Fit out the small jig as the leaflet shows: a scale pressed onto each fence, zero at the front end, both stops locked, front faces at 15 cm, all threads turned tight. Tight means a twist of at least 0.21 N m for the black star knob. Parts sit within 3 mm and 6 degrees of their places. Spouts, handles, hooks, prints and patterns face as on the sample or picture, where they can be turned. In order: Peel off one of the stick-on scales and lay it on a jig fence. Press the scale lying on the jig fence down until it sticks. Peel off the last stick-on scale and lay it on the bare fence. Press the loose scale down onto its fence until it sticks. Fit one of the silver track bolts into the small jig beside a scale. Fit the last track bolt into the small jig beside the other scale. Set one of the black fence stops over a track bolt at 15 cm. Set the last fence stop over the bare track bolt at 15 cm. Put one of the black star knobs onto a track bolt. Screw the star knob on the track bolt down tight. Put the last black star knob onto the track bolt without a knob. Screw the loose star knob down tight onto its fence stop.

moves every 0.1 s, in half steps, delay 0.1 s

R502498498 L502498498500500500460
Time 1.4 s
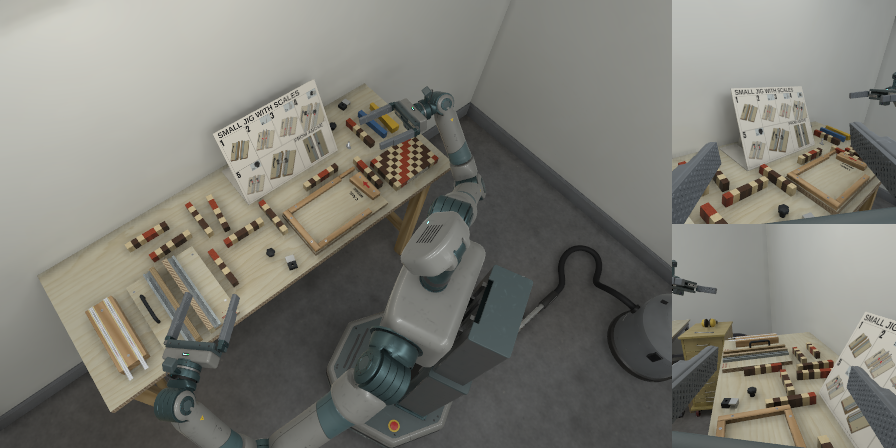C562 R530794488411507454456519588128e626852475 L424783346516507598594469487128e458845251

L488506488498496502460
L467518471494490504460
L438538450486482507460
L415556431480472511460
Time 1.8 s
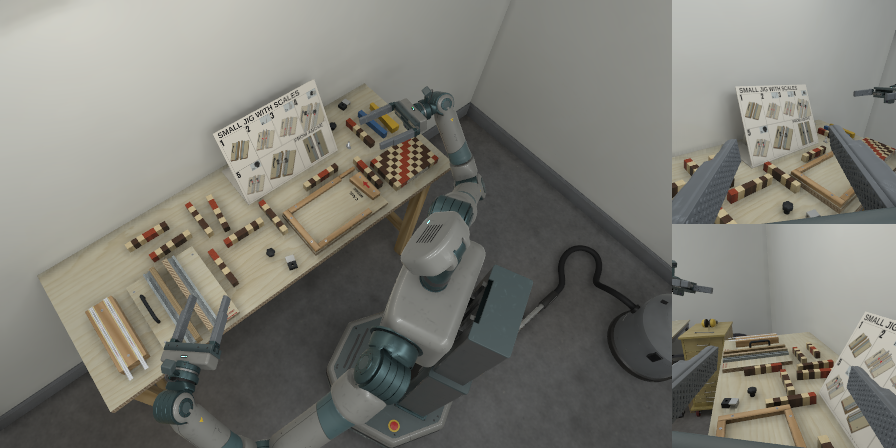C562 R530794489411507454456519588128e626852475 L420785343512510599595470491083e459844249

L401572418473466513460
L393582410469462513480
L392586408466462511500e526474441
L392588408464462511500e522472447
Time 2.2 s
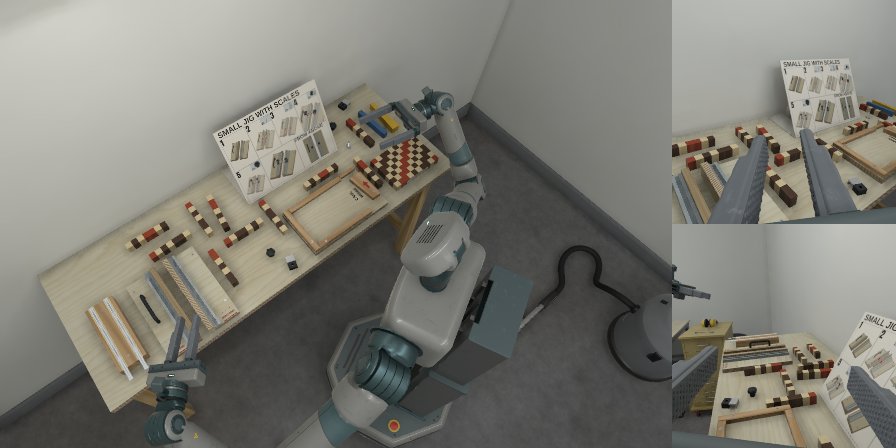C562 R530794488411507454456519588128e626852475 L405797331493524597596477512032e463841239

L391592410462464507500e516468453
L391594410460464504500e512464456
L391596410458466502500e505460462
L393594410456466500500e499458468
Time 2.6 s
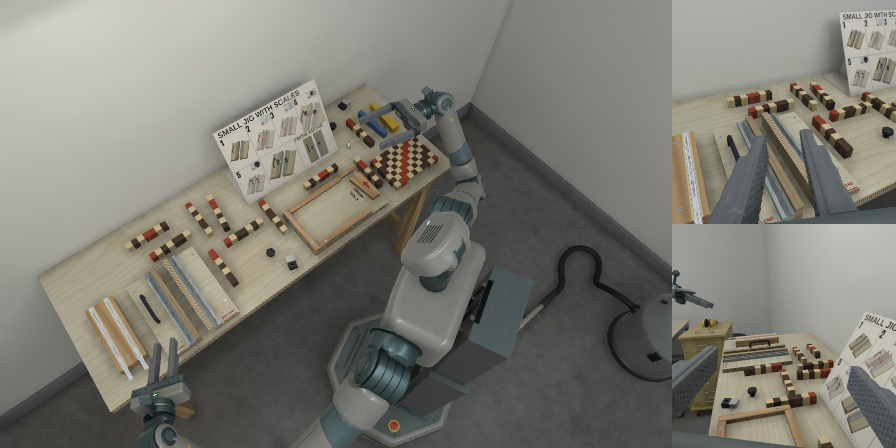C562 R530794488411507454456519588128e626851475 L388811317475542587593484534032e465836232

L393596410456468498500
L395596412456468496500
L393598416456470492500
L395600422454470490500
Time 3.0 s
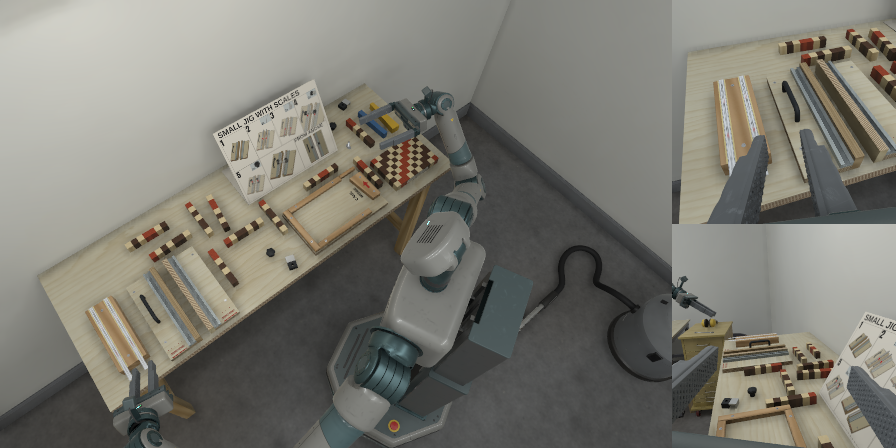C562 R530794488411507454456519588128e626851475 L372826304464560571586492551032e463830229

L402594434458474488500
L416582451464478491500
L439558470474484493500
L465534485
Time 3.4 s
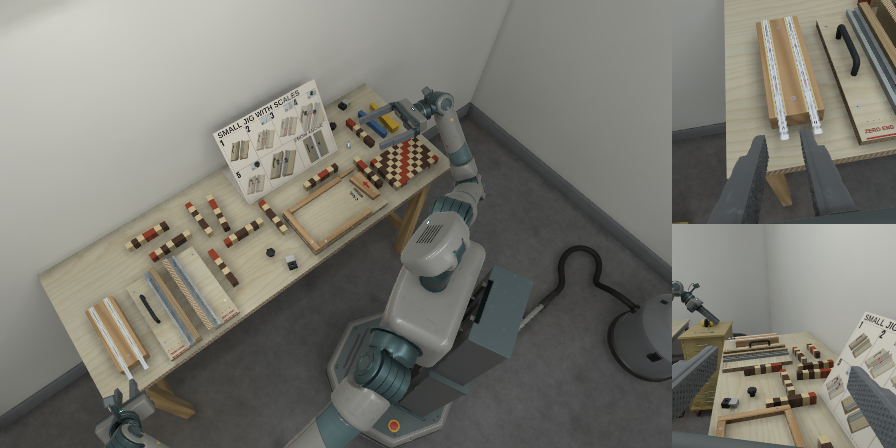C562 R530794488411507454456519588128e626851475 L358839296460575553579499561032e457825233

hold
hold
hold
hold
hold
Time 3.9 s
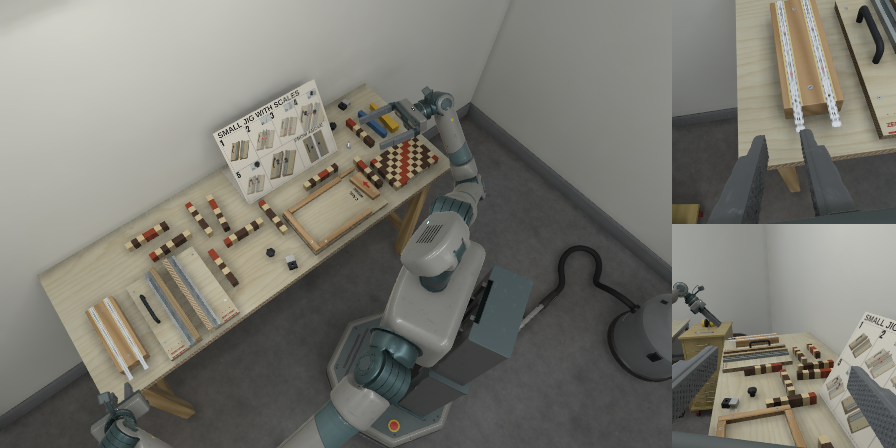C562 R530794488411507454456519588128e626851474 L356841295459577550578500563032e456824234

hold
L502496500
hold
L504494500
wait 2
L502498498
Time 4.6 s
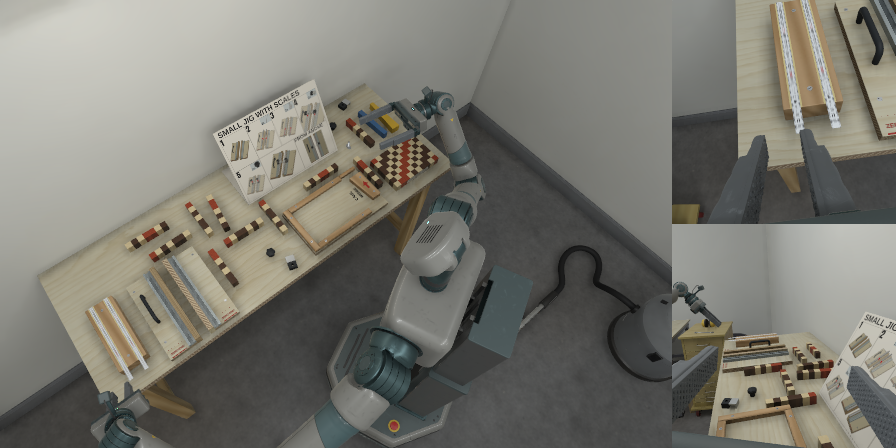C562 R530794488411507454456519588128e626851475 L356841295459577550578500563032e456824234

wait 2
L502514512e497516514
L501530528
L498552542
L494562548
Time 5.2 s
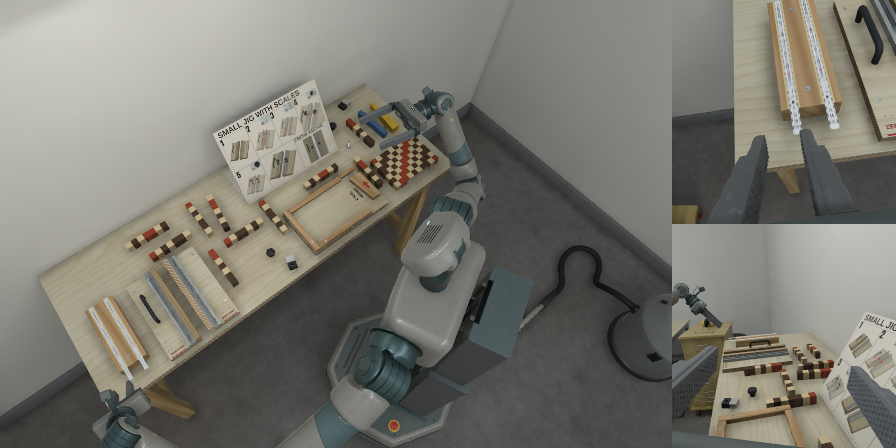C562 R530794488411507454456519588128e626851475 L356844298459577550578500563032e455827236

L490564548
L488560544
L487550536
L485540527
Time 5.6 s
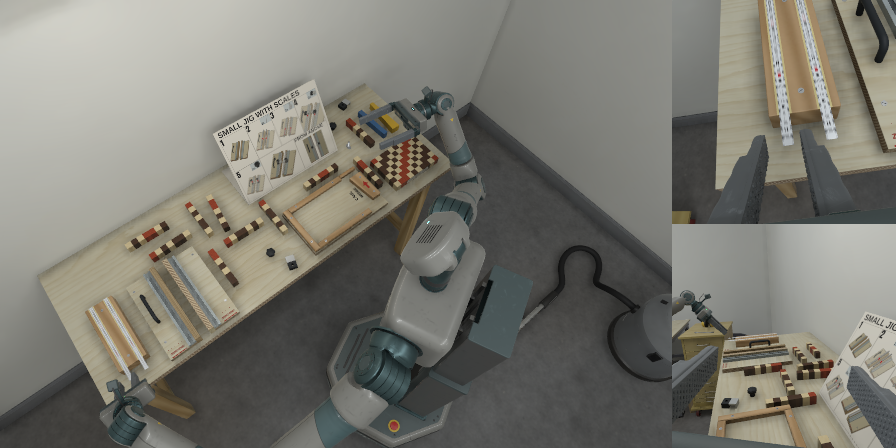C562 R530794488411507454456519588128e626851475 L354854305459577550578500563032e455832241

L487532522
L487528518
L492518512
hold
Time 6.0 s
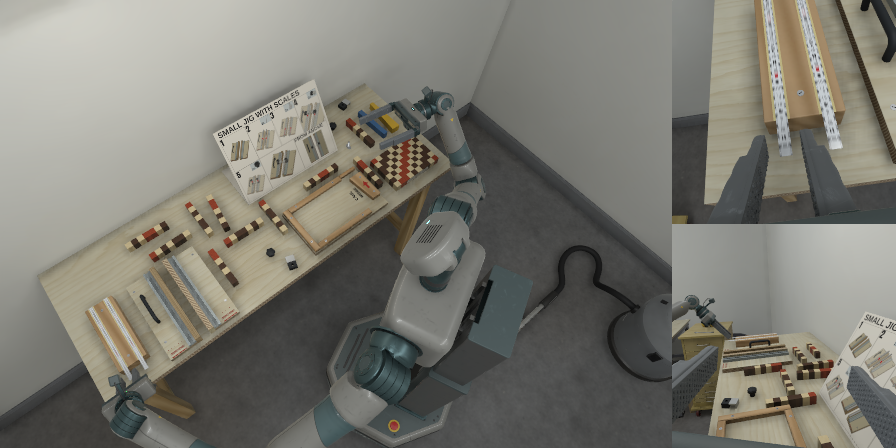C562 R530794488411507454456519588128e626851475 L352859308459577550578500563032e454834244

hold
hold
hold
L502498500500500500468
hold
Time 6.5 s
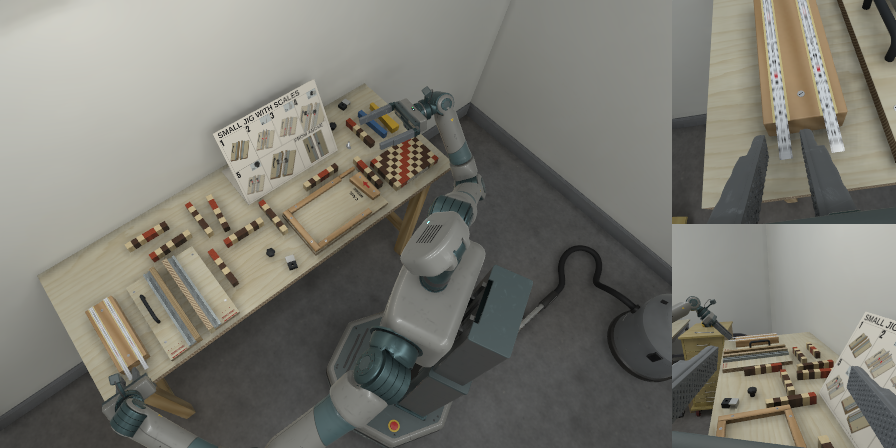C562 R530794488411507454456519588128e626851474 L351859309459577550578500563018e454834244

hold
hold
L500486500
L500466500
L510446504
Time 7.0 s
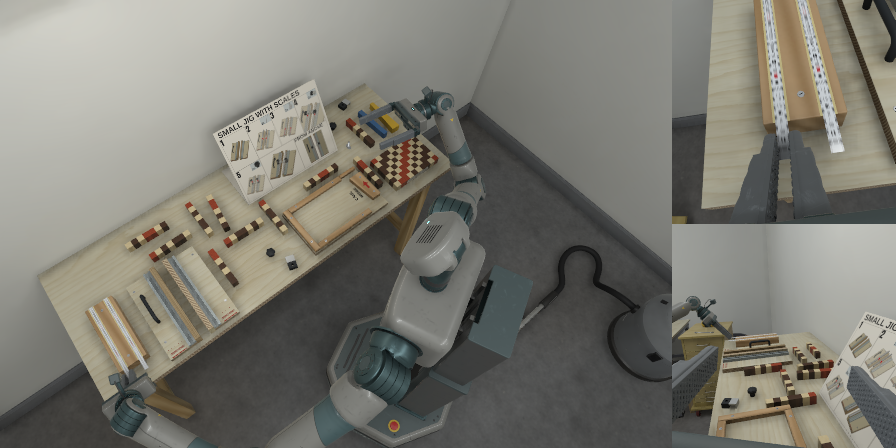C562 R530794488411507454456519588128e626851475 L351858309459577550578500563011e453833245

L527434515e492486498
L553434534
L580440555
L601454570500500498500
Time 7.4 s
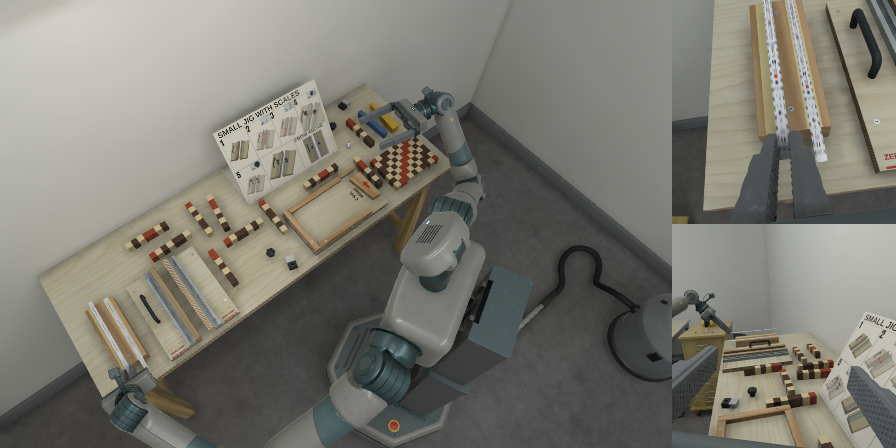C562 R530794488411507454456519588128e626851474 L357849313459577549577501563011e453832243

L617468579
L623482585
L627496587e518532505
L627510587e520540513
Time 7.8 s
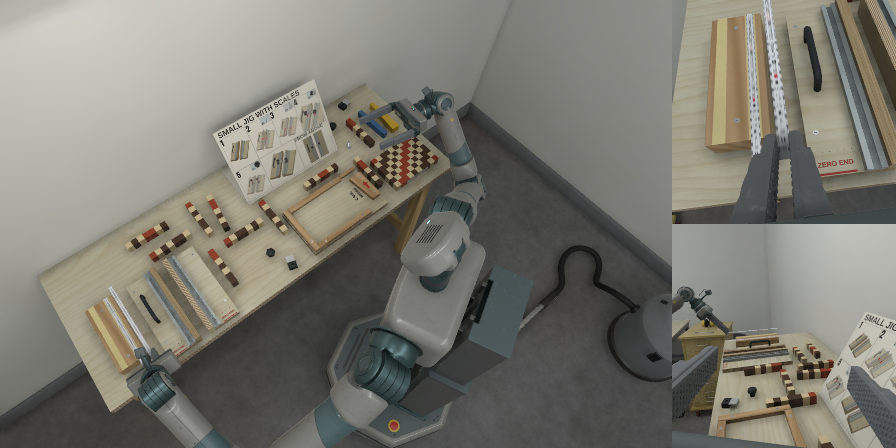C562 R530794488411507454456519588128e626851475 L374845325459577549577500564011e456834241

L625526585500502498500e521548521
L611538576
L590550562
L560544540500500498500
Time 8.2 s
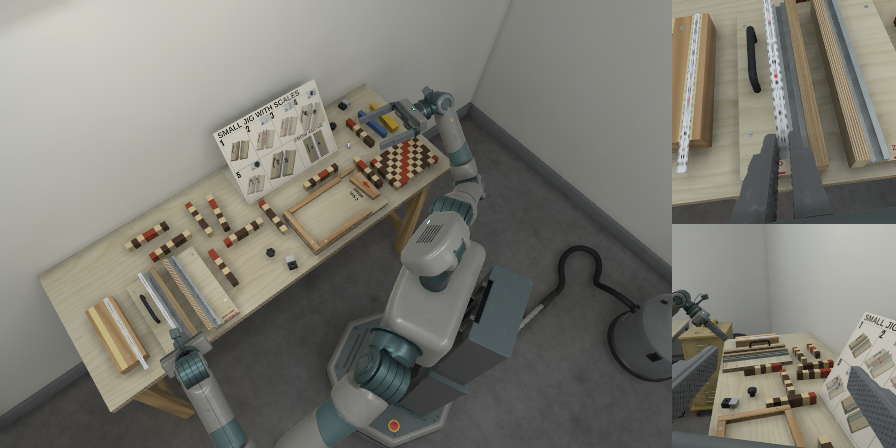C562 R530794488411507454456519588128e626851475 L391850337460577549577500563011e460842244

L535530521
hold
L506504502500500500500
L502500500
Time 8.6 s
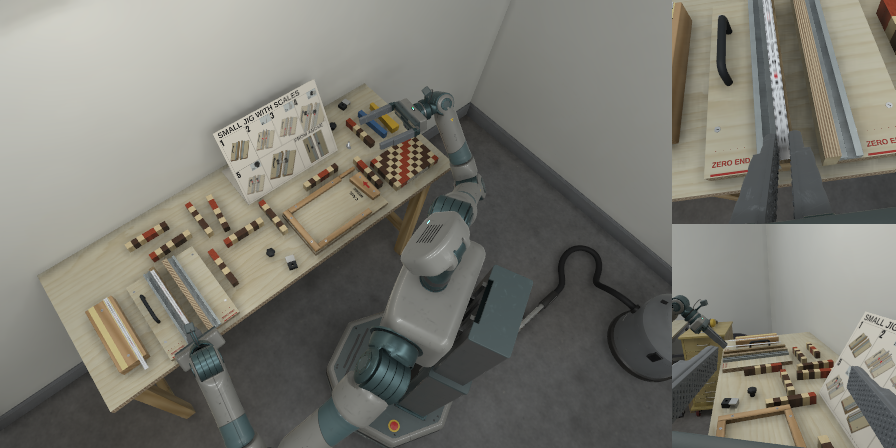C562 R530794488411507454456519588128e626851475 L396854340460578549577500563011e461844245

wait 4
L500500496
hold
hold
hold
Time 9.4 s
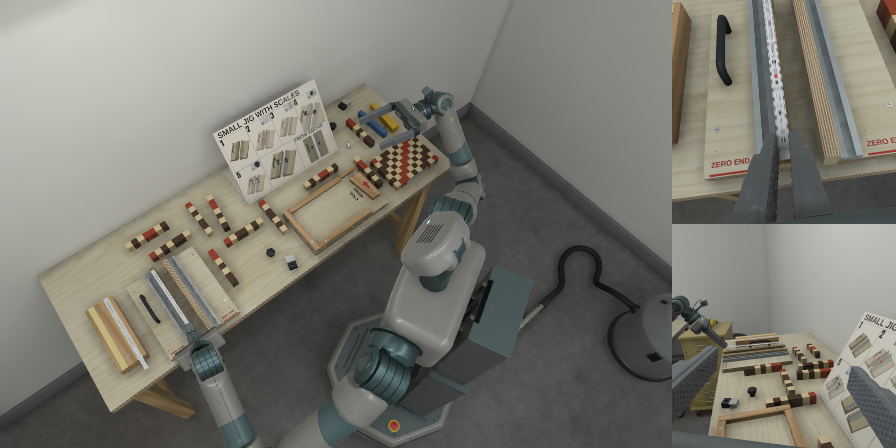C562 R530794488411507454456519588128e626851475 L396854340460578549577500563011e462844245

hold
L502508498
L502516498
L502522498
L502520498
L502514498
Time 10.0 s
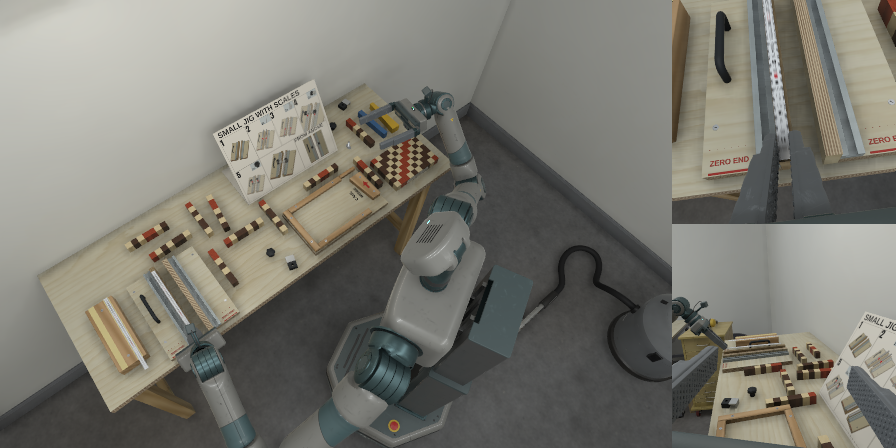C562 R530794488411507454456519588128e626851475 L396856340460578549577500563011e463846244

L502506498500500500513
hold
hold
hold
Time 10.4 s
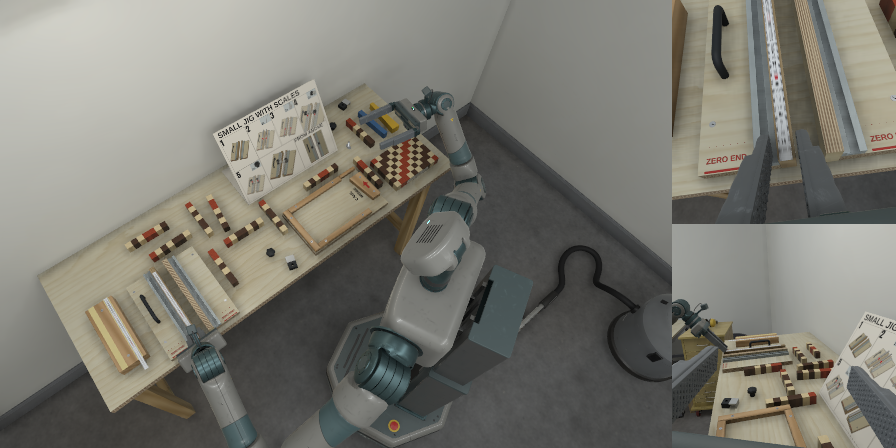C562 R530794488411507454456519588128e626851475 L396858340460578549577500563024e463846244

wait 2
L498482502
L494466508
L477452529
L458450550500500502500
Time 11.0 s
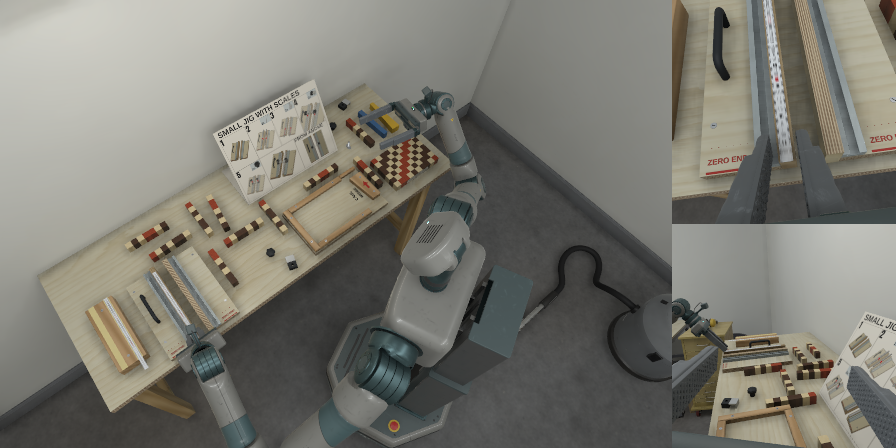C562 R530794488411507454456519588128e626851475 L395855340460578549577500563024e461845246

L441458572
L431468585502500502476
L426482591
L426496591
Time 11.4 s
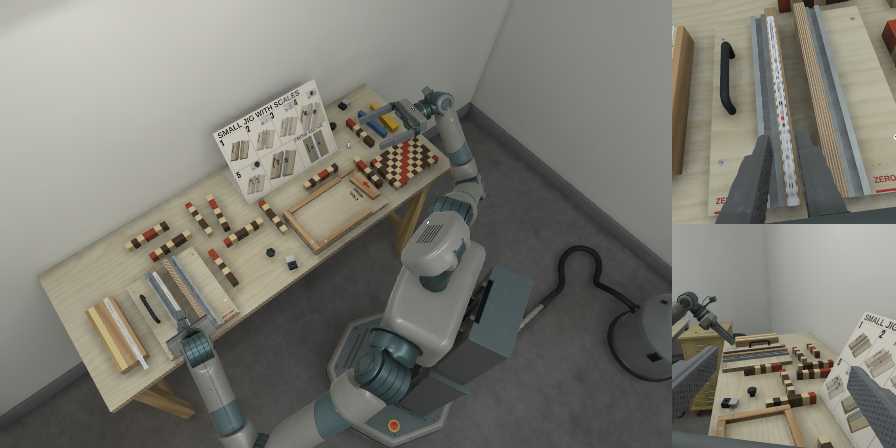C562 R530794489411507454456519588128e626851475 L386850351460578549577500563004e451843260

L433516583502500502500
L441536572
L460546548
L477544525e507522530
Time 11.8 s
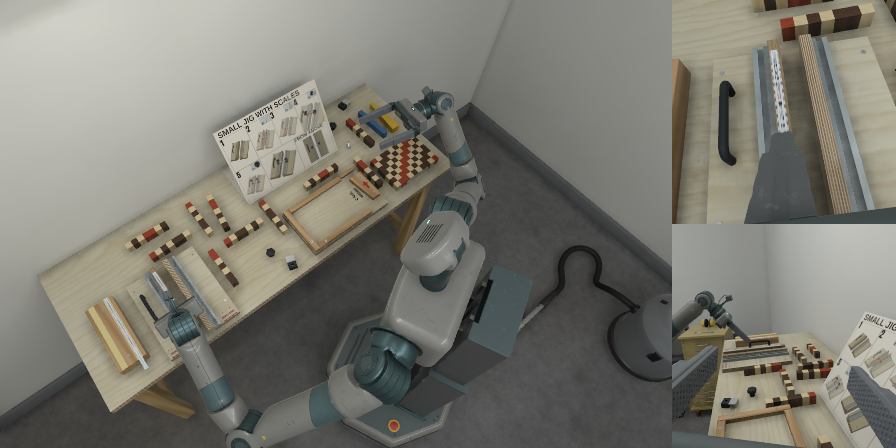C562 R530794489411507454456519588128e626851475 L376852364460577549578500563000e447843272

L492536508
L498528500
L500520498
L502518498
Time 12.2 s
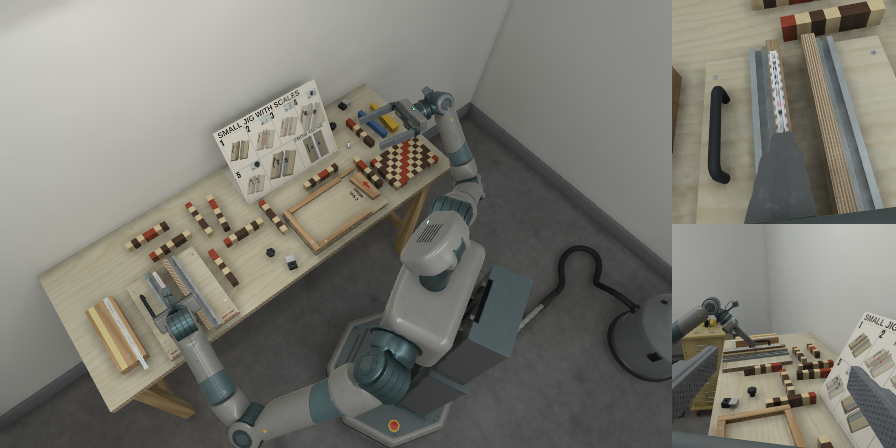C562 R530794488411507454456519588128e626851474 L374858366459577550578500563000e448845273

L502520498
L502524498
hold
hold
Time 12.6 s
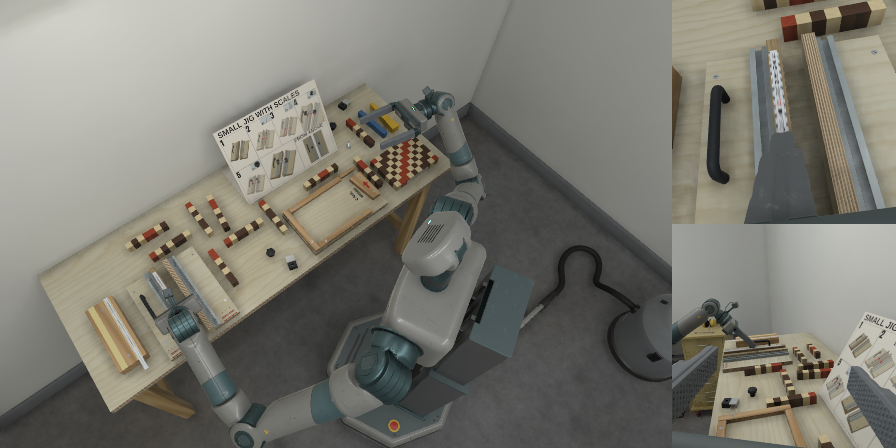C562 R530794488411507454456519588128e626851474 L374858366458576550577501563000e449846273

hold
L502504498
L502484496498500496532
L501464486
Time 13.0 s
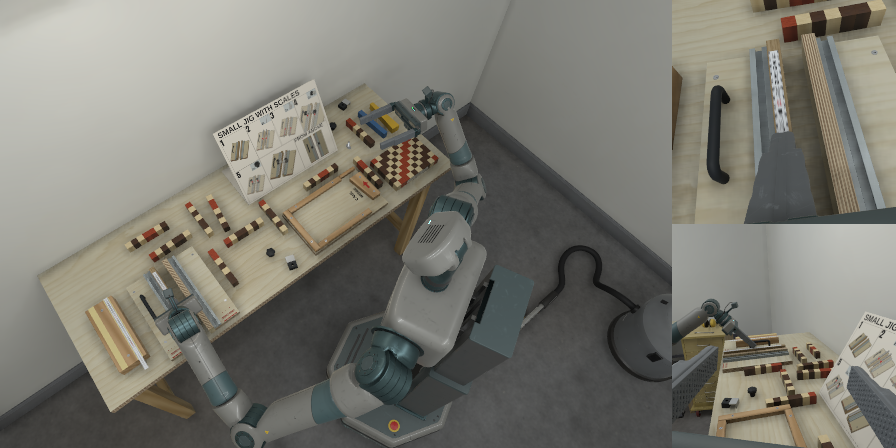C562 R530795489411507454456519588128e626852475 L374858366459576550577500563008e448846273

L501446470
L498432438
L500434406
L497444382
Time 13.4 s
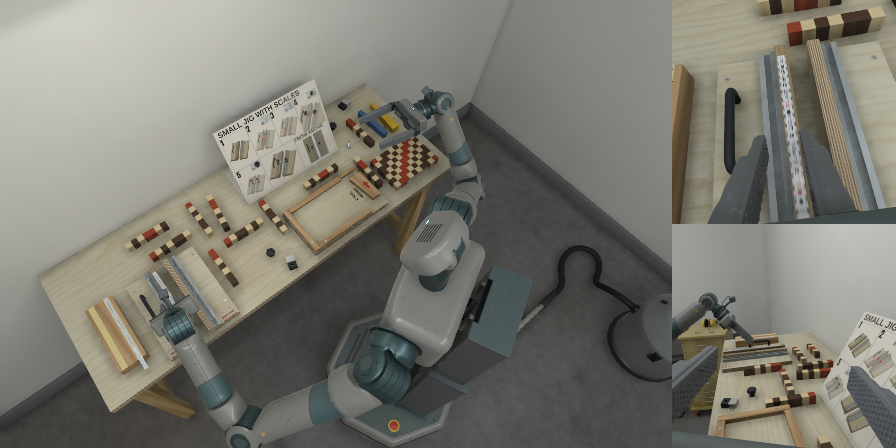C562 R530794489411507454456519588128e626852475 L374850359459577550577500563032e447841268

L495454368e518470407
L495464362500498500500e526472405
L495472360e534474403
L494478358e538470401
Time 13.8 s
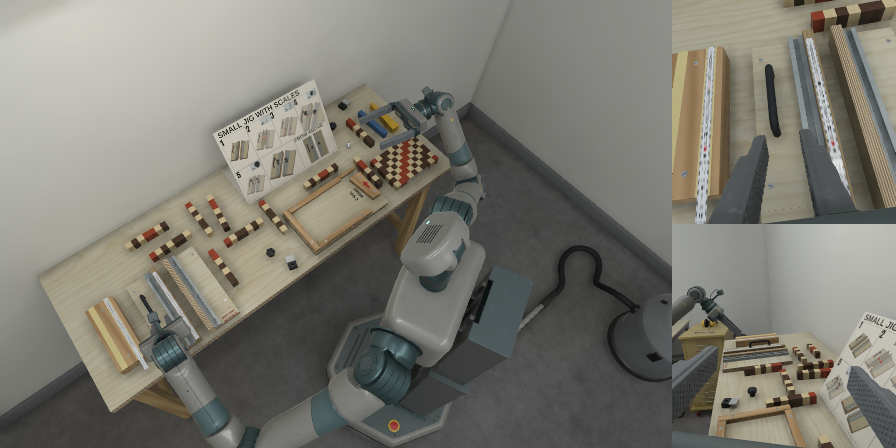C562 R530794488411507454456519588128e626852475 L373844339459577550577500564032e450837253

L492484358e542470404
L488494357e544472410
L481506363
L476520387
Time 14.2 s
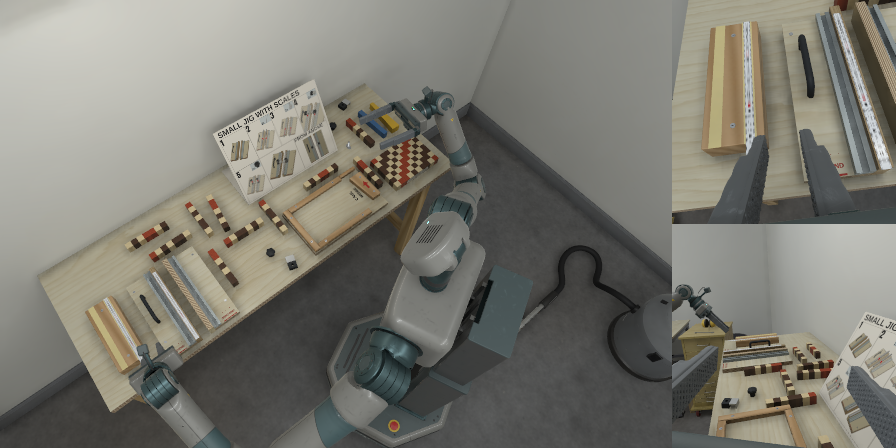C562 R530794488411507454456519588128e626852475 L371842318459576550577500564032e457833239

L475528417
L482526451
L489516476
hold
